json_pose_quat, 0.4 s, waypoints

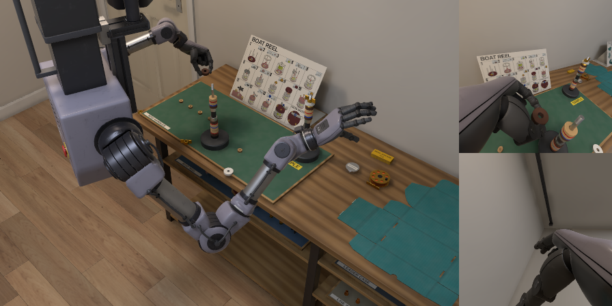R 684 -318 495, 92 -36 -18, 16 -9 98, 96, tips 15 -12 123, 26 105 124, 5 106 125, -16 106 122, -40 102 103. L 520 425 302, -1 -62 -79, -98 -14 13, 14, tips 14 -26 124, 22 -64 126, 5 -45 63, -12 -42 56, -28 -40 51. Base. Camera -134 -1170 1369, 32 68 -66, 90 -44 -1
{"right": {"position": [0.684, -0.318, 0.495], "rotation": [0.524, 0.640, 0.427, 0.365], "gripper": 0.096, "thumb": [0.015, -0.012, 0.123], "index": [0.026, 0.105, 0.124], "middle": [0.005, 0.106, 0.125], "ring": [-0.016, 0.106, 0.122], "little": [-0.040, 0.102, 0.103]}, "left": {"position": [0.520, 0.425, 0.302], "rotation": [0.256, 0.726, -0.605, 0.203], "gripper": 0.014, "thumb": [0.014, -0.026, 0.124], "index": [0.022, -0.064, 0.126], "middle": [0.005, -0.045, 0.063], "ring": [-0.012, -0.042, 0.056], "little": [-0.028, -0.040, 0.051]}, "base": [0.000, 0.000, 0.000]}

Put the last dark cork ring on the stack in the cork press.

{"left": {"position": [0.533, 0.367, 0.316], "rotation": [0.320, 0.680, -0.601, 0.271], "gripper": 0.000, "thumb": [0.017, -0.041, 0.120], "index": [0.021, -0.049, 0.121], "little": [-0.027, -0.039, 0.051]}}
